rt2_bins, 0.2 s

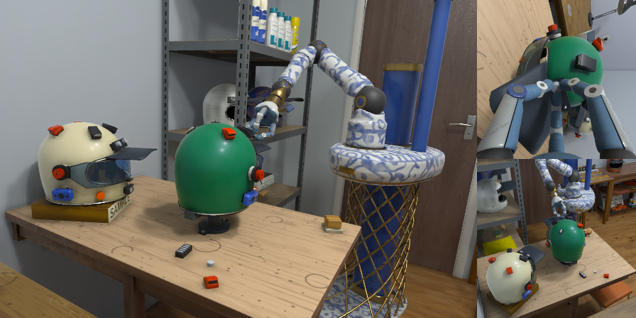R 513 -136 284, 76 31 -57, 64 -53 56, 13, tips 0 -15 146, 12 7 146, -12 7 146. Base. Camera 1250 654 429, -63 -74 -21, -77 64 5

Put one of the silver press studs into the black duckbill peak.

0 132 118 126 128 116 128 255 128 128 128 128 128 128 128 128 128 128 128 128
